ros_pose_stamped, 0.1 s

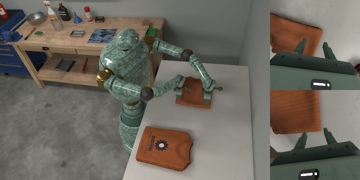R 401 163 111, -9 17 -98, 42 -89 -19, 57. L 590 242 111, -8 18 -98, 41 -89 -20, 57. Base. Camera 1100 -870 1486, -54 45 -71, 74 66 -14
right_pose: {position: {x: 0.4013, y: 0.1627, z: 0.1112}, orientation: {x: -0.971, y: -0.217, z: 0.025, w: 0.094}}
right_gripper: {position: 0.0573}
left_pose: {position: {x: 0.5904, y: 0.2415, z: 0.1115}, orientation: {x: -0.972, y: -0.212, z: 0.022, w: 0.097}}
left_gripper: {position: 0.0571}
base: {forward: 0.0000, left: 0.0000, turn_left: 0.000}

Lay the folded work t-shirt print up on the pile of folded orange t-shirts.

right_pose: {position: {x: 0.3987, y: 0.1635, z: 0.0838}, orientation: {x: -0.971, y: -0.218, z: 0.022, w: 0.092}}
left_pose: {position: {x: 0.5905, y: 0.2406, z: 0.0840}, orientation: {x: -0.973, y: -0.212, z: 0.021, w: 0.092}}
base: {forward: 0.0001, left: 0.0000, turn_left: 0.000}
